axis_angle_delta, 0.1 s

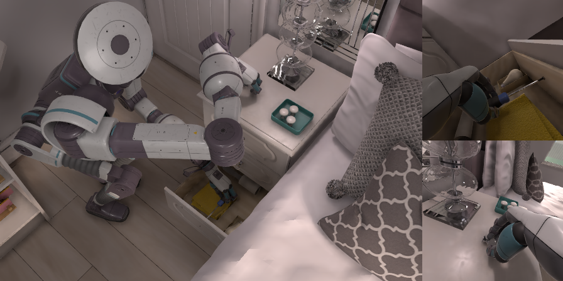R 635 281 693, 13 27 -95, 89 -45 -1, 16, tips 21 40 153, 34 74 154, 9 78 154. L 590 22 192, 23 -12 -97, -88 41 -26, 25, tips 21 -34 153, 33 -78 154, 9 -80 154. Base. Camera 793 -896 2018, -15 55 -82, 97 23 -3

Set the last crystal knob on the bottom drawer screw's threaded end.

right position: 0.0 -1.2 3.7; rotation: 0.56 -0.83 -0.05 0.5; gripper: 0.1; thumb: 0.2 1.7 -0.6; index: -0.1 -0.8 -0.3; middle: 0.0 -0.8 -0.3
left position: -0.1 -0.2 0.0; rotation: -0.72 0.56 -0.41 0.2; gripper: 1.0; thumb: 0.5 -3.9 -1.5; index: -0.2 1.7 -0.6; middle: -0.1 1.7 -0.7
base: 0.0 0.0 0.0
